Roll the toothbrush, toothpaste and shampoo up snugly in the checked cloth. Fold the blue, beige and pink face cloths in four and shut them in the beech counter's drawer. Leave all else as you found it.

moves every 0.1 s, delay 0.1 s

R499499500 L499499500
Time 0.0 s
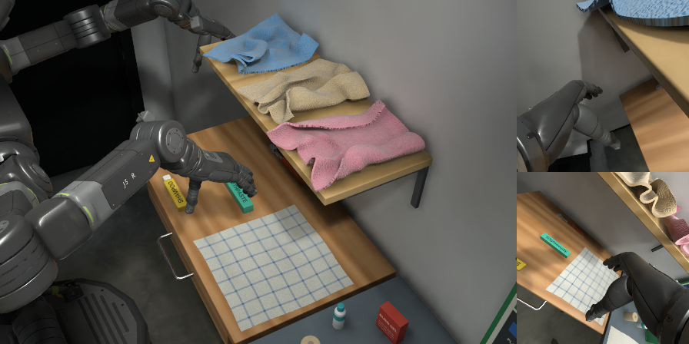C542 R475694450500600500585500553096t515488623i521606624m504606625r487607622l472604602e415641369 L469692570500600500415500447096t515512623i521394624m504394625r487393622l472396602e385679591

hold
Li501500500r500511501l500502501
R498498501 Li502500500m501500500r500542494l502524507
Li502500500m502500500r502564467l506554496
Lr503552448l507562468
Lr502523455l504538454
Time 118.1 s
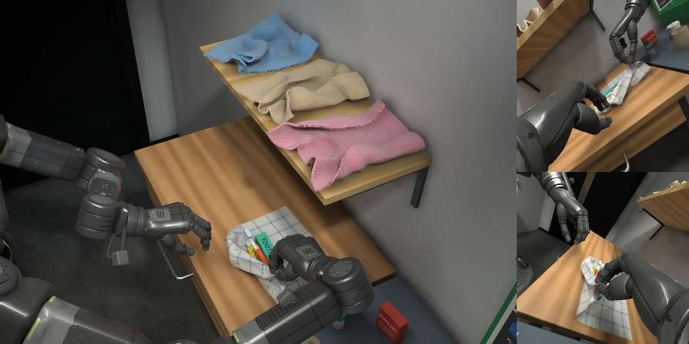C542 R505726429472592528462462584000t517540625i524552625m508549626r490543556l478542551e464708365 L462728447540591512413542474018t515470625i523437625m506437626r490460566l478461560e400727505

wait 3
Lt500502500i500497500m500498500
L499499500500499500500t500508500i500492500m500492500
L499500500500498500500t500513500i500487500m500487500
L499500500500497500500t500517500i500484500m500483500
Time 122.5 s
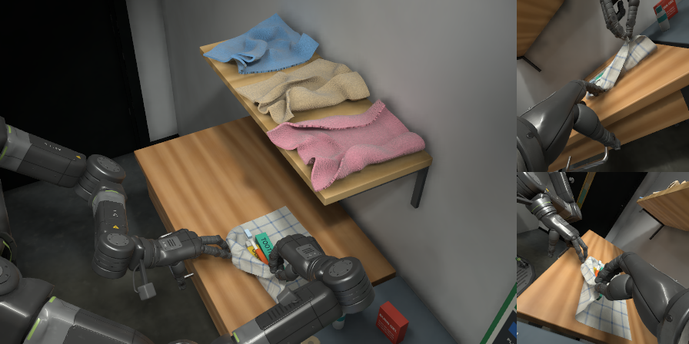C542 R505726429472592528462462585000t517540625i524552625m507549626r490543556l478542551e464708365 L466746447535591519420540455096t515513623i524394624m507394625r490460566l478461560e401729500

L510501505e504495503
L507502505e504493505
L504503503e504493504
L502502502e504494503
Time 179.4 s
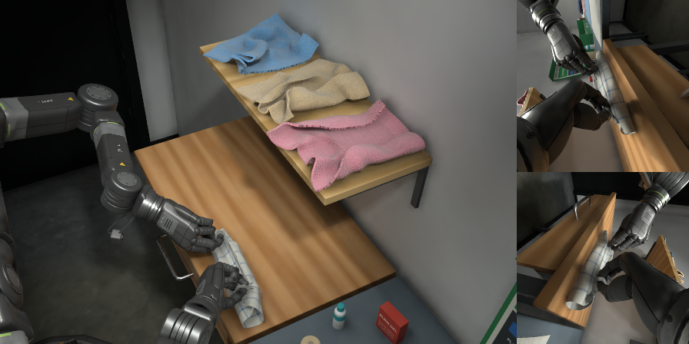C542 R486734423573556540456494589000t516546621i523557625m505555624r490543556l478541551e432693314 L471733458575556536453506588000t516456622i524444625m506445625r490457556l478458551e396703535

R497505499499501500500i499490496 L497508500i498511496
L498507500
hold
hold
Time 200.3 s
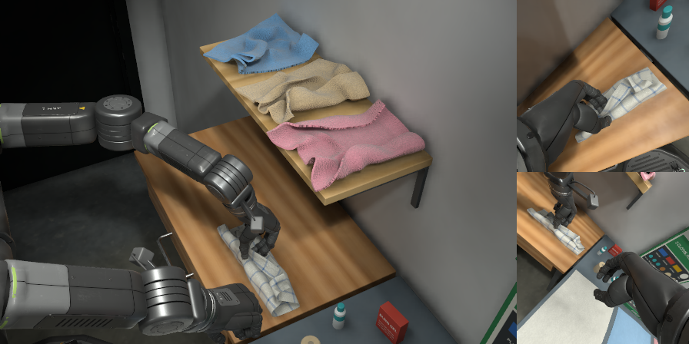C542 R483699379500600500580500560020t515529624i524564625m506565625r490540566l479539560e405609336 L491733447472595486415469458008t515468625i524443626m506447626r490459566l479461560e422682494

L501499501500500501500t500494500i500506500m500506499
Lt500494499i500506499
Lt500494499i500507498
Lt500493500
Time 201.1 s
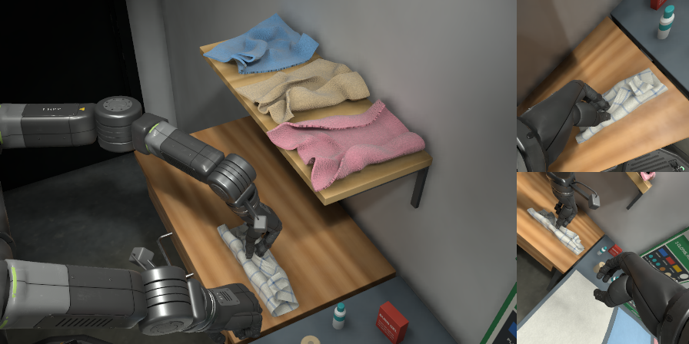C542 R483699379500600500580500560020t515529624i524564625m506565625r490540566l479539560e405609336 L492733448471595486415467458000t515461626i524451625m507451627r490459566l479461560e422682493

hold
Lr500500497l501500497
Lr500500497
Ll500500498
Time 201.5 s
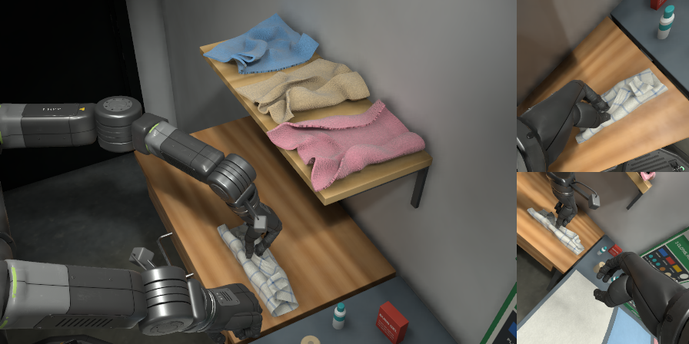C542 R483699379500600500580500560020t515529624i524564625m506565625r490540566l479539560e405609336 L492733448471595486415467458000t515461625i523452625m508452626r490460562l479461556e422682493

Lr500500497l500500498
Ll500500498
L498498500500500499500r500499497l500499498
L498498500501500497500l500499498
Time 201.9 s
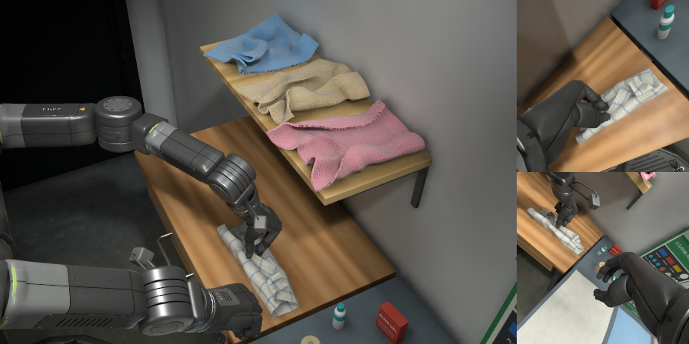C542 R483699379500600500580500560020t515529624i524564625m506565625r490540566l479539560e405609336 L492733448471595486415468458000t515461625i523452625m508452626r491460559l479461554e422682493

L497497500502500495500r499499498e500496506
L496496499503500493500r499499499l500499499
L494496499504500491500l500499499
L493495498505500489500r500499499
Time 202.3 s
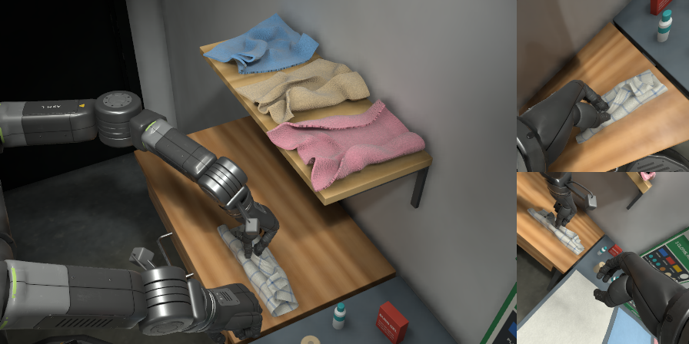C542 R483699379500600500580500560020t515529624i524564625m506565625r490540566l479539560e405609336 L491732447479597489413476457000t515461625i523452625m508452626r490458557l479460552e422681496

L493496497506500487500r500499499l500499499
L493497497506500487500r500499499
L493498497506500488500
L493498498506500488500
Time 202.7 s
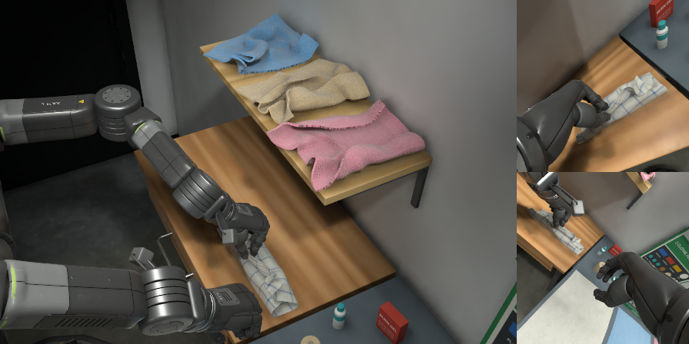C542 R483699379500600500580500560020t515529624i524564625m506565625r490540566l479539560e405609336 L490731446497600498410496456000t515461625i523452625m508452626r490457556l478458551e421680500

L493499498506500488500
L492500498506500488500e499509500
L492500497506500487500e499517499
L493501497506500487500e499519497
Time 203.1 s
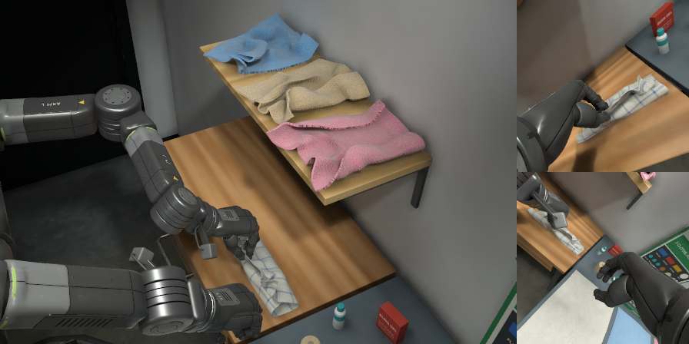C542 R483699379500600500580500560020t515529624i524564625m506565625r490540566l479539560e405609336 L488731445515599507411516457000t515461625i523451625m508452626r490457556l478458551e420681502

L494502497506500488500e499519496
L493501497506500488500e498519495
L493501498506500487500e497520495
L494501498506500487500e497520494
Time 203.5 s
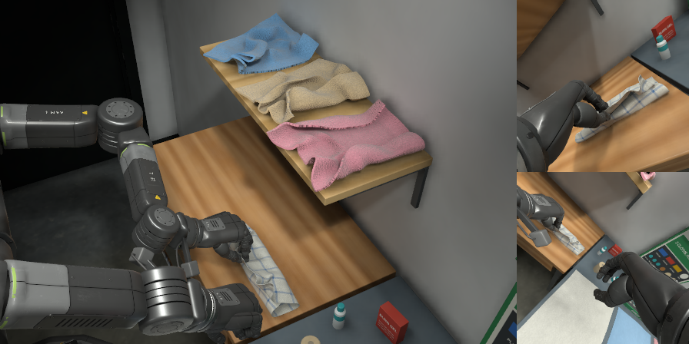C542 R483699379500600500580500560020t515529624i524564625m506565625r490540566l479539560e405609336 L486732445533593515416536459000t515461625i523452625m508452626r490457556l478458551e419689501

L494503498506500488500e497521494
L494504498507500488500e496521493
L495504499507500487500e495521493
L495504498506500487500e495521493
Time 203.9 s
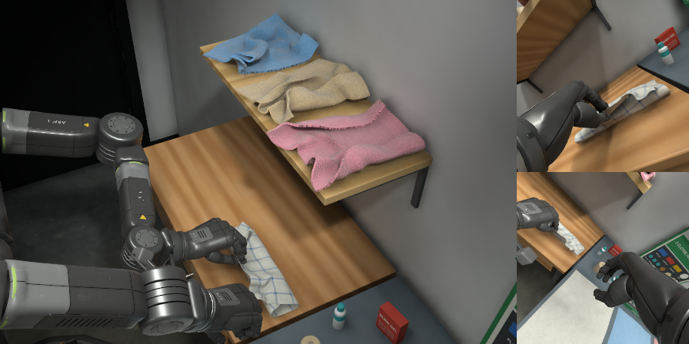C542 R483699379500600500580500560020t515529624i524564625m506565625r490540566l479539560e405609336 L485733444549584524425555463000t515461625i523452625m508452626r490457556l478458551e418698499

L496504499505500489500e496518494
L497504500505499491500e496514494
L497502500503499493500e496511495
L497501500502500495500
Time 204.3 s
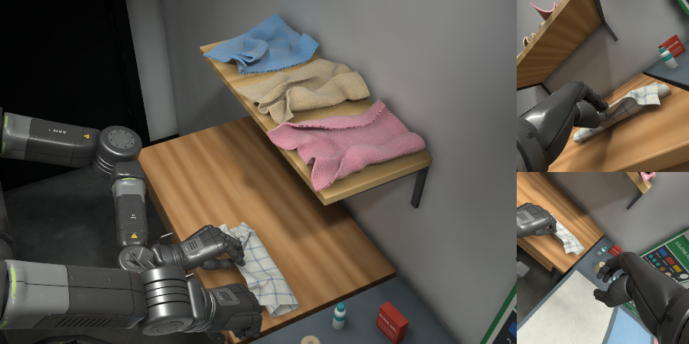C542 R483699379500600500580500560020t515529624i524564625m506565625r490540566l479539560e405609336 L484735444561573530434568468000t515461626i523452625m508452626r490457556l478458551e416706497

hold
hold
Le499504498
hold
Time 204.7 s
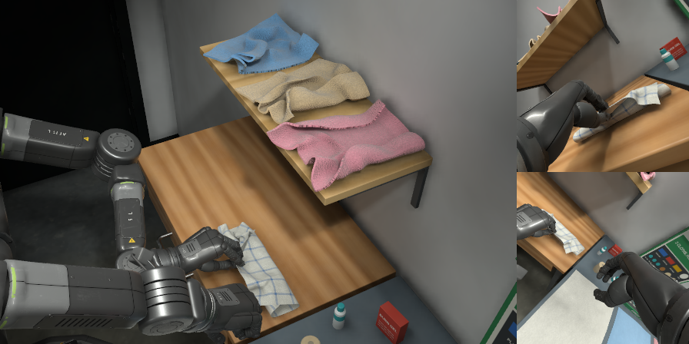C542 R483699379500600500580500560020t515529624i524564625m506565625r490540566l479539560e405609336 L484735443563571531436571469000t515461626i523452625m508452626r490457556l478458551e415707496

L499500500
L499500500500500499500e498504498
L498501499e497508497
L498503500501500498500e496510497
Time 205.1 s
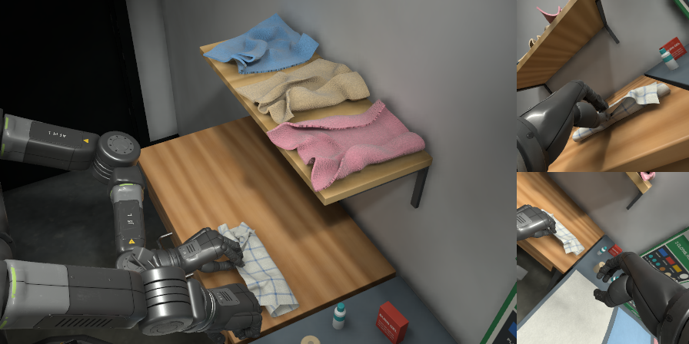C542 R483699379500600500580500560020t515529624i524564625m506565625r490540566l479539560e405609336 L484736443564571531437571469000t515461626i523452625m508452626r490457556l478458551e414709496

L498505500e496511497
L498505500501500498500e496510497
L498505500501500498500e496509497
L499504500501500498500e496508497
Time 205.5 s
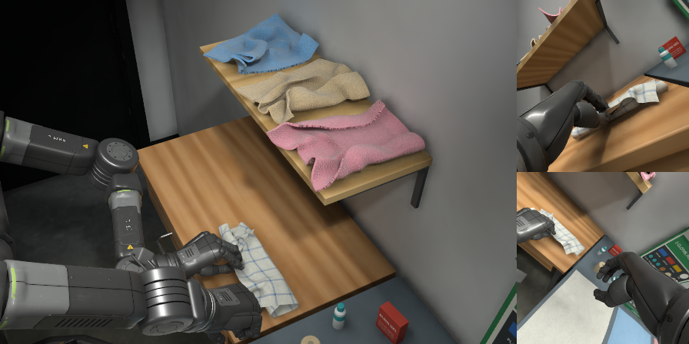C542 R483699379500600500580500560020t515529624i524564625m506565625r490540566l479539560e405609336 L483738443565569532439573470000t515461626i523452625m508452626r490457556l478458551e413713495

L499505501e495509497
L500505501500500499500e495509498
L500503501e496508498
L500502501e496507498
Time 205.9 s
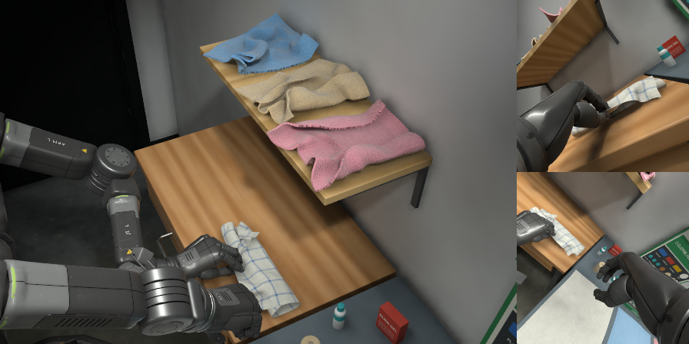C542 R483699379500600500580500560020t515529624i524564625m506565625r490540566l479539560e405609336 L483740443567567533440574470000t515461626i523452625m508452626r490457556l478458551e411717495

hold
hold
hold
L499498501t501484494i499506498m498507496r500500501l500500501
L499497500t501492497i500499500m499499498r500502502l501502502e497505499
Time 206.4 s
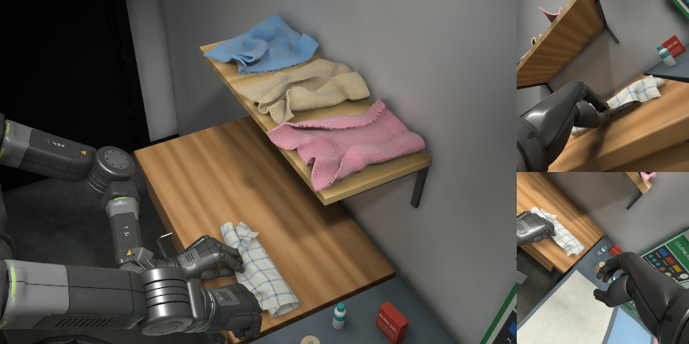C542 R483699379500600500580500560020t515529624i524564625m506565625r490540566l479539560e405609336 L483740443567567533440574470000t515461626i523452625m508452626r490457556l478458551e410719495

L498497500t500503498i501490501m499490499r500502505l500501504e495508498
L496498499t500507499i500490500m499485500r500502509l501502505e495509497
L493498497t500509500i499491499m499486500e495508497
L490498496t500506500i500491499m499493500l500500502e495509496
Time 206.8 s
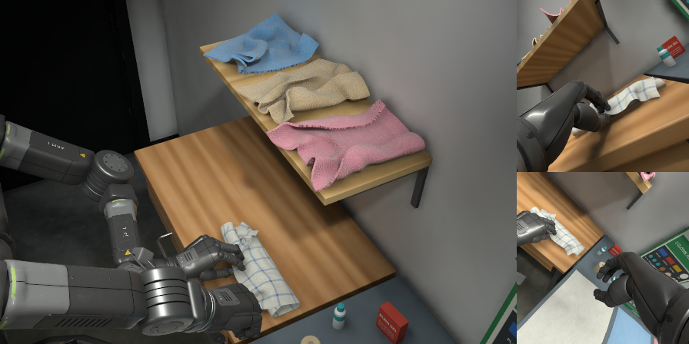C542 R483699379500600500580500560020t515529624i524564625m506565625r490540566l479539560e405609336 L482740443566567533440574470007t515465624i524444625m507441625r490460563l478460556e408721494

L489498496500500501500t500502500i500494500l500500502e494509496
L491498496499500502500m500501500r500500501e494508496
L493497497499500503500e495507496
L494497498499500503500l501500502e496507496
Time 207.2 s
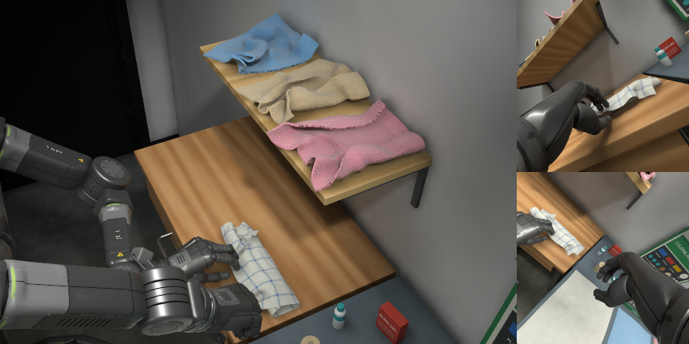C542 R483699379500600500580500560020t515529624i524564625m506565625r490540566l479539560e405609336 L479739441565569532438573470017t515469624i523438625m506437625r490460566l478461558e405725493

L496498499499500503500e495507496
L497498499499500502500e495506496
hold
hold
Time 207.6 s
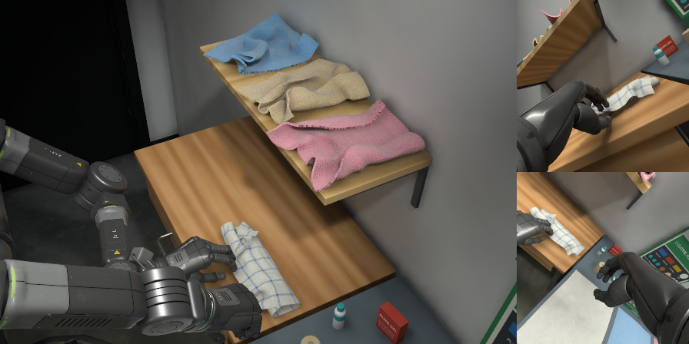C542 R483699379500600500580500560020t515529624i524564625m506565625r490540566l479539560e405609336 L477739440562572531435570469016t515469624i523437625m506438625r490460566l479461559e403728492

hold
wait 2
L499496501499500501500t500506500i500494500m500493500
L499492502498501503500t500512500i500488500m500488500
L499486503497502505500t500513500i500487500m500487500
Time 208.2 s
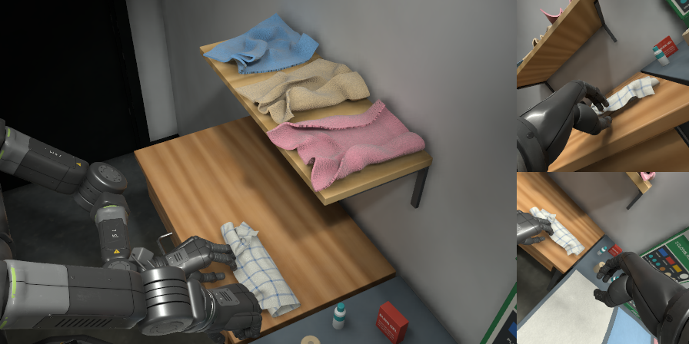C542 R483699379500600500580500560020t515529624i524564625m506565625r490540566l479539560e405609336 L477738440562573530435569468022t515472624i523435625m506434625r490460566l479461560e403728492

L499482505496503507500
L500480506496504509500m500496500e509487511
L501479508495505511500t500502500e513479516
L502481511495505512500e513476518
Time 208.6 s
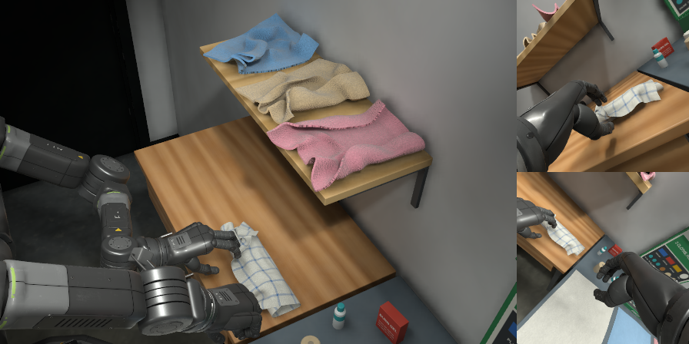C542 R483699379500600500580500560020t515529624i524564625m506565625r490540566l479539560e405609336 L477731442554581523426559468044t515482624i523424625m506424625r490460566l479461560e405725495

L504483513495505512500e510476519
L506486515495505513500e509475520
L508487516495506513500e507476520
L509489517496506513500e504481518
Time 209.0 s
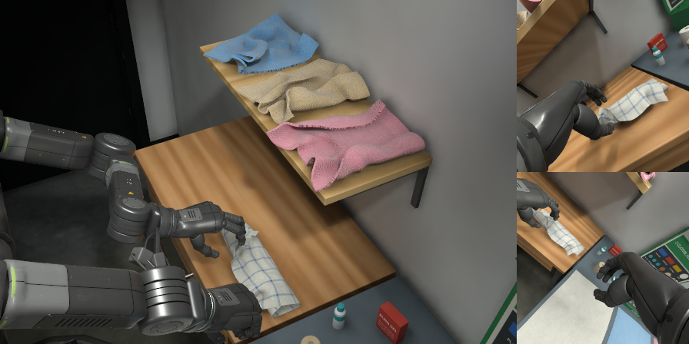C542 R483699379500600500580500560020t515529624i524564625m506565625r490540566l479539560e405609336 L479725447539591513414541471045t515483624i523423625m506423625r490460566l479461560e410715503

L509492518496505512500e502487514
L509495518496505512500
L510497517497506513500
L510498517498506513500
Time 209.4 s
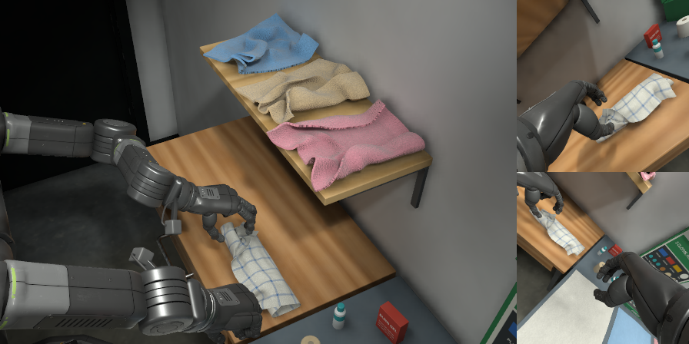C542 R483699379500600500580500560020t515529624i524564625m506565625r490540566l479539560e405609336 L483723454522597505406523476045t515483624i523423625m506423625r490460566l479461560e411708510

L509499516498506512500
L509499516497507512500
L510500516497507512500
L509500515498506510500
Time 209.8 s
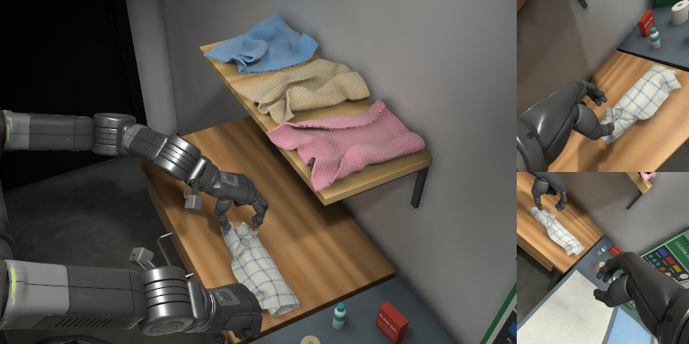C542 R483699379500600500580500560020t515529624i524564625m506565625r490540566l479539560e405609336 L486723460503600500401503485045t515483624i523423625m506423625r490460566l479461560e411705513

L507500511499505508500
L504500508499503506500
L502500505500502503500
L500499503500501501500
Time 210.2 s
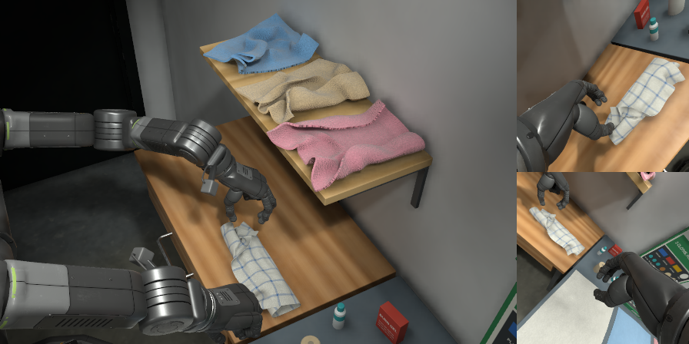C542 R483699379500600500580500560020t515529624i524564625m506565625r490540566l479539560e405609336 L489724465492600499401492492045t515483624i523423625m506423625r490460566l479461560e413701512

hold
hold
hold
L500500500500499501500
L501501500
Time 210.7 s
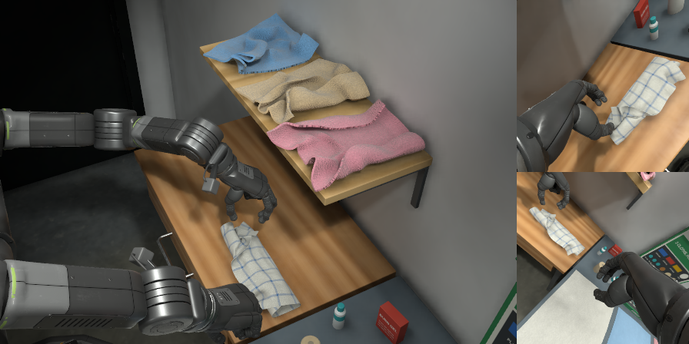C542 R483699379500600500580500560020t515529624i524564625m506565625r490540566l479539560e405609336 L489724465491600499401491492045t515483624i523423625m506423625r490460566l479461560e413701513

L502502500500498502500
L503503500500497504500
L504505499499496506500e506491491
L504507499499495506500e506489491
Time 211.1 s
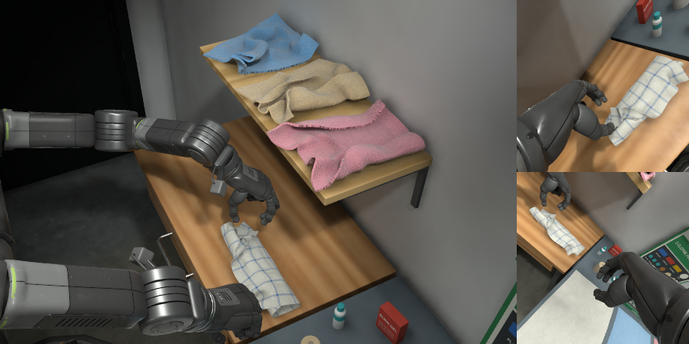C542 R483699379500600500580500560020t515529624i524564625m506565625r490540566l479539560e405609336 L491725465486599498402486489045t515483624i523423625m506423625r490460566l479461560e414700510

L504508499499495507500e506490490
L503509499499495507500e507490489
L502509499499495508500e506489490
L502509500498495508500e506487490
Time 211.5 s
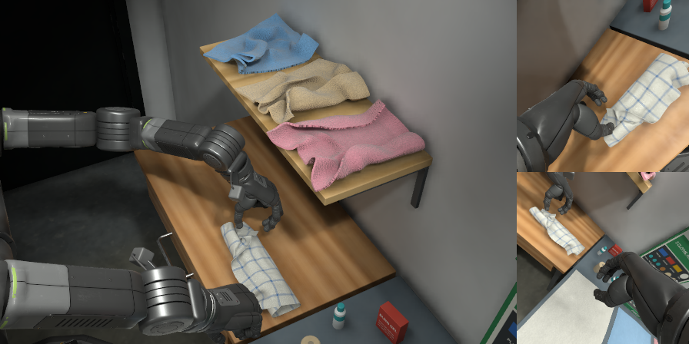C542 R483699379500600500580500560020t515529624i524564625m506565625r490540566l479539560e405609336 L492729464476597496405476482045t515483624i523423625m506423625r490460566l479461560e417696506

L501510499498496508500e506487490
L501509500498497507500e505488490
L499508499499498505500e503493493
L497506499499499502500e502496498
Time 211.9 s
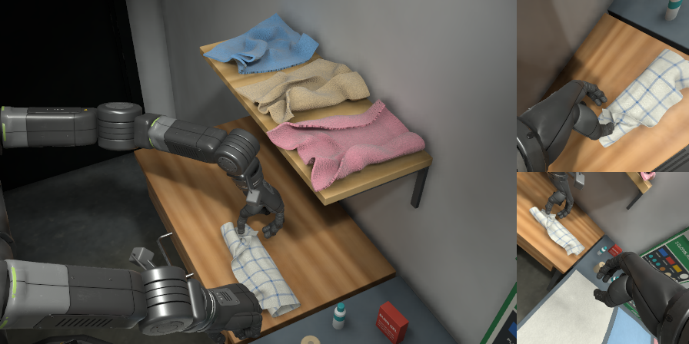C542 R483699379500600500580500560020t515529624i524564625m506565625r490540566l479539560e405609336 L493734463465593491409464477045t515483624i523423625m506423625r490460566l479461560e419691502

L495504499e500498503
L494501499500500500500e499498503
hold
hold
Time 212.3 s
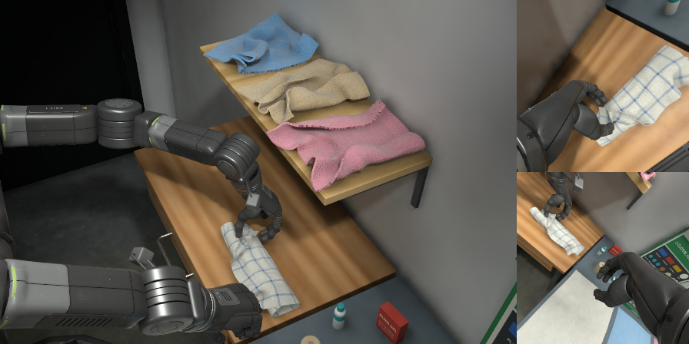C542 R483699379500600500580500560020t515529624i524564625m506565625r490540566l479539560e405609336 L491736463464593491410463477045t515483624i523423625m506423625r490460566l479461560e419689503

hold
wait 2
L497497500
L496496499e501495502
L496496499500501500500e500492504
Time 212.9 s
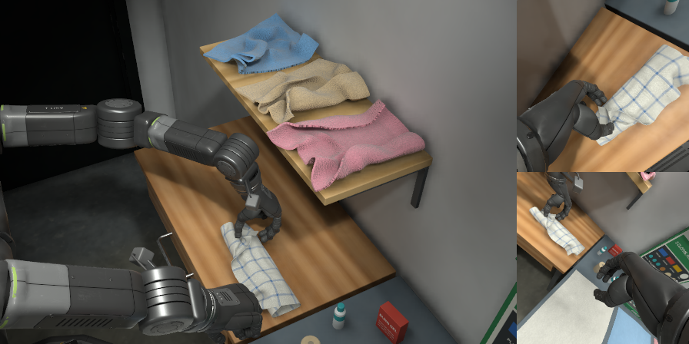C542 R483699379500600500580500560020t515529624i524564625m506565625r490540566l479539560e405609336 L491736463464593491410463477045t515483624i523423625m506423625r490460566l479461560e419689503

L495496499500502500500e500494504
L494496500500502500500e499496504
L494495500500503500500e499496505
L494495500500503499500e499496505
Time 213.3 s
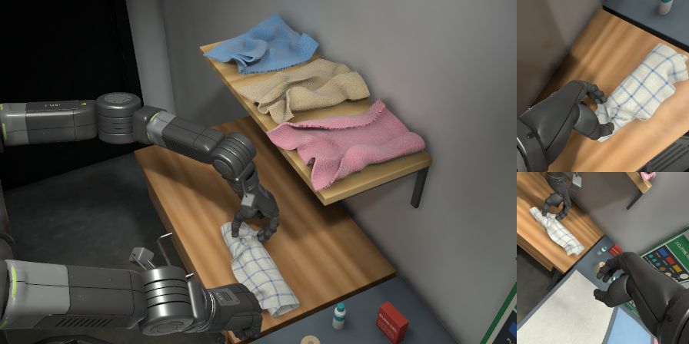C542 R483699379500600500580500560020t515529624i524564625m506565625r490540566l479539560e405609336 L489735462463593492410463479045t515483624i523423625m506423625r490460566l479461560e419687505

L493497499500503499500e499497506
L493496500500504499500e498496506
L493497500500504499500e498496506
L493496500500504499500e498496506
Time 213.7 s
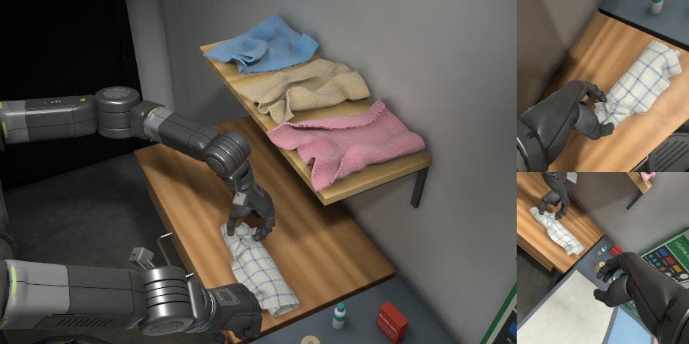C542 R483699379500600500580500560020t515529624i524564625m506565625r490540566l479539560e405609336 L487733462464593494408464484045t515483624i523423625m506423625r490460566l479461560e418686508

L493497500500504499500
L494497501500503499500
L494497500500503499500
L493497500500503500500
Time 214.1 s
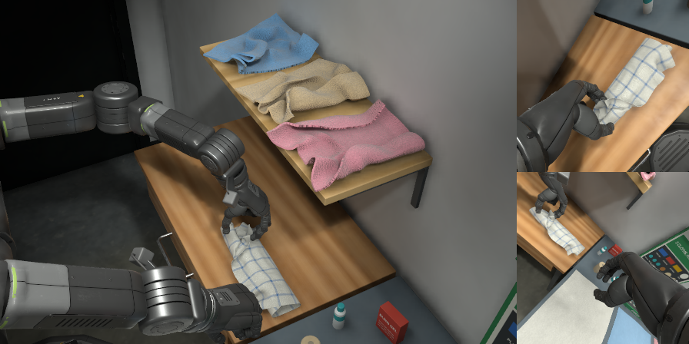C542 R483699379500600500580500560020t515529624i524564625m506565625r490540566l479539560e405609336 L485732462465594496407465489045t515483624i523423625m506423625r490460566l479461560e417685511

L494497500500503500500
L496497501
L497498501
hold
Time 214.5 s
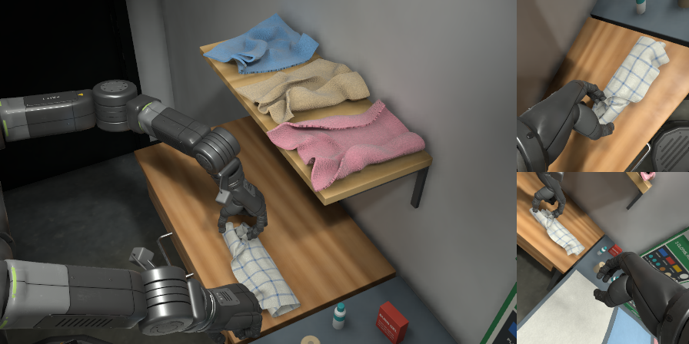C542 R483699379500600500580500560020t515529624i524564625m506565625r490540566l479539560e405609336 L483732462466594497407465492045t515483624i523423625m506423625r490460566l479461560e416685513

hold
L499499500500501499500t500499500m500501500
Lt500495500i500504500m500505500
L500499501500501498500
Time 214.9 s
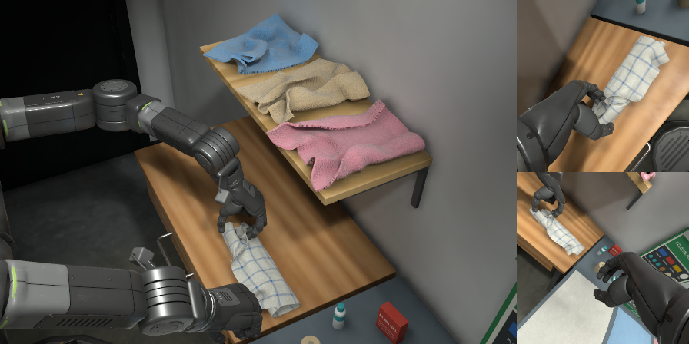C542 R483699379500600500580500560020t515529624i524564625m506565625r490540566l479539560e405609336 L483732462466594498406466493045t515483624i523423625m506423625r490460566l479461560e416685513

Lt500495500i500504500m500505500
L501499502500500498500t500496500i500504500m500505500
L501499502500501497500t500496500m500505500
Lt500496500i500504500m500505500
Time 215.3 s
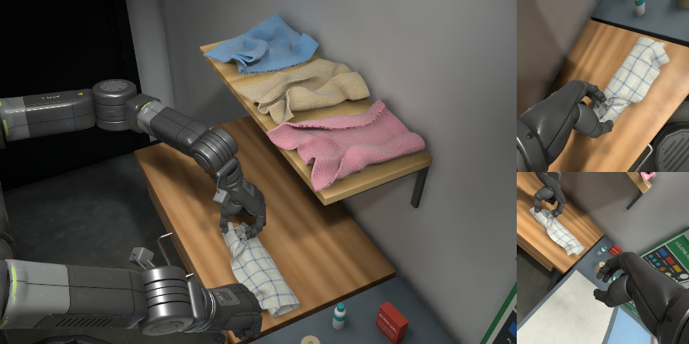C542 R483699379500600500580500560020t515529624i524564625m506565625r490540566l479539560e405609336 L483732462468595498405468493034t515477624i523428625m506430625r490460566l479461560e416685514

L500499501500501498500t500496500i500503500m500505500
L501499501500501498500t500496500i500503500m500505500
L500499502500501497500t500496500i500503500m500505500
L500498502t500496500i500503500m500505500
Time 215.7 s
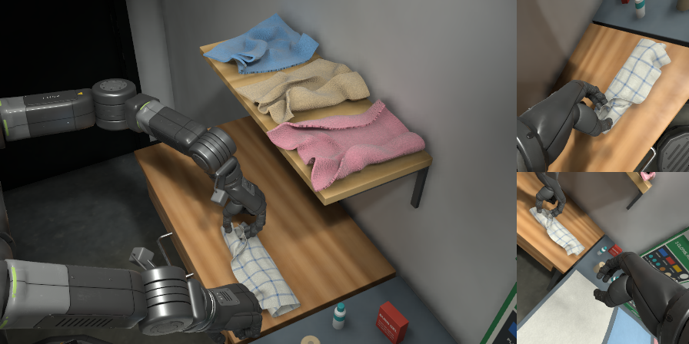C542 R483699379500600500580500560020t515529624i524564625m506565625r490540566l479539560e405609336 L484732463471596498404471495024t515473624i523432625m506436625r490460566l479461560e415685515

L500499501500501498500t500496500i500503500m500505500
L501499501500501498500t499496500i500504500m500505500
L500499501500501498500t499496500m500505500
L500498501500500498500t500496500i500504500m500505500
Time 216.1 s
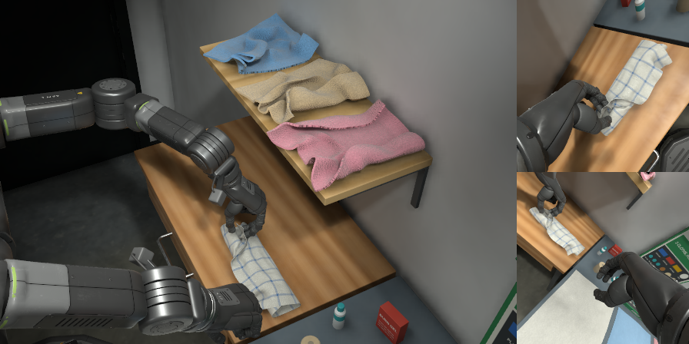C542 R483699379500600500580500560020t515529624i524564625m506565625r490540566l479539560e405609336 L485732463474597499403474496014t515468624i523436625m506442625r490460566l479461560e415686516

L499499501500500498500t500495500i500504500m500505500
L499499501t500495500i500504500m500505500
Lt500495500i500504500m500505500
Lt500495500i500504500m500505500
